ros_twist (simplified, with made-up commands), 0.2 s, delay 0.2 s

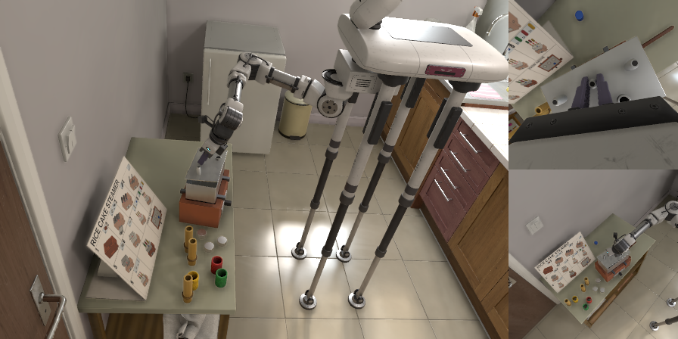R 733 211 227, 38 -15 -91, -42 -91 -3, 15. Base. Camera 715 1347 1113, -12 -77 -62, -99 6 12

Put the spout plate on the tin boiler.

twist: {linear: {x: 0.005, y: -0.006, z: -0.020}, angular: {x: -0.08, y: -0.09, z: 0.00}}
gripper: {position: 0.008}
cmd_vel: {linear: {x: 0.000, y: 0.000}, angular: {z: 0.00}}
